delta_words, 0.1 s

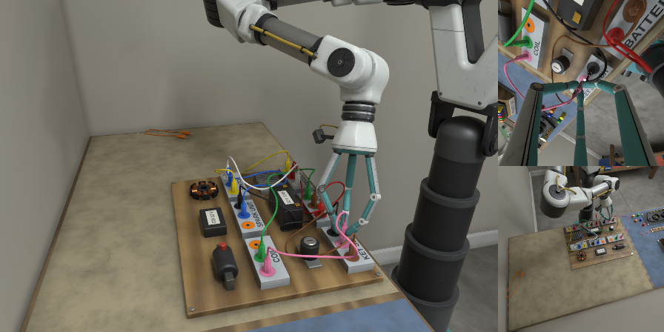R 181 422 585, -10 93 -36, 96 18 21, 7, tips 0 -11 198, 7 4 199, -10 4 199. Base. Camera 474, 0 44 90, 100 0 0

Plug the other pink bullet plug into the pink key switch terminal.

R down 9 tipaway 0 close 7t499512496i487491495m517489493 B500500500
